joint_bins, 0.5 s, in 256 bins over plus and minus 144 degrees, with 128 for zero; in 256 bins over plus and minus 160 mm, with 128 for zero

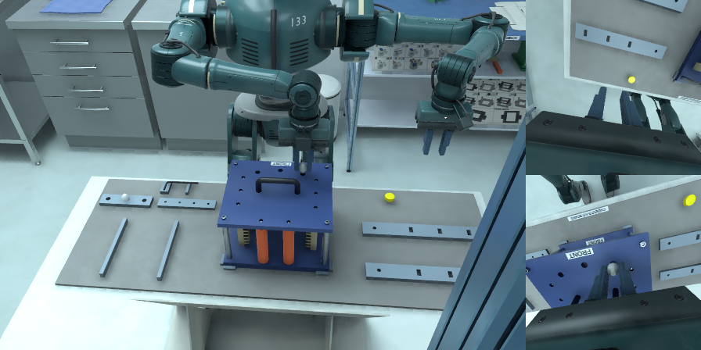R joints 100 0 -96 83 -79 85 83, 412 87 193, 0 0 -100, 0 100 0, 19. L joints 97 85 -88 117 -86 97 -148, 357 395 209, 0 0 -100, -1 -100 0, 26. Torso joints 446. Base. Camera 1233 100 901, -74 -10 -67, -10 99 -4

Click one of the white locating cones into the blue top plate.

127 128 127 128 127 127 128 1 128 128 128 128 128 128 128 59 128 128 128 128
